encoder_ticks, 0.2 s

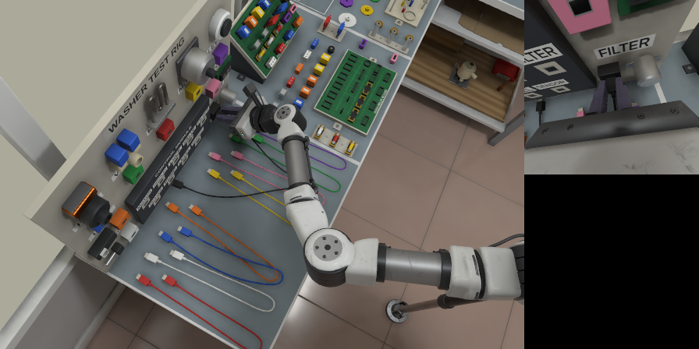R joints -42 74 102 82 -19 -57 97, 969 41 80, 79 22 -58, 27 -96 0, 16. Torso joints 687. Camera 544 465 1095, 21 -34 -92, -72 -69 9
1566,2890,3206,2985,1833,1399,3151,16,687

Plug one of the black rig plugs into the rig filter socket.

1566,2890,3206,2985,1833,1399,3152,26,687
